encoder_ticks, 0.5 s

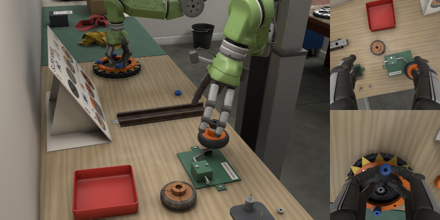R joints 8 -3 24 76 139 120 120, 473 -251 875, 0 0 -100, 98 19 0, 21, tips 19 -17 147, 18 20 147, -18 11 145, -18 -10 145. L joints 55 12 11 101 138 147 149, 399 528 1030, 32 -1 -95, -26 -96 -8, 126, tips 18 74 147, 18 -74 147, -18 -74 147, -18 74 147. Torso joints 848. Base. Camera 706 1192 1438, -26 -84 -48, -96 29 1
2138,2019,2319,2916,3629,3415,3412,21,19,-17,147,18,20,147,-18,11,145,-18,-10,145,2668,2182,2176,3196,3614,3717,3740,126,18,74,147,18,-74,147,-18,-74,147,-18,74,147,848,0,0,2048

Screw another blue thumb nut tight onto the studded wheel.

2135,2012,2286,2968,3615,3436,3869,21,18,-18,147,18,21,147,-18,12,145,-18,-11,145,2668,2182,2177,3196,3613,3718,3739,126,18,74,147,18,-74,147,-18,-74,147,-18,74,147,847,0,0,2048
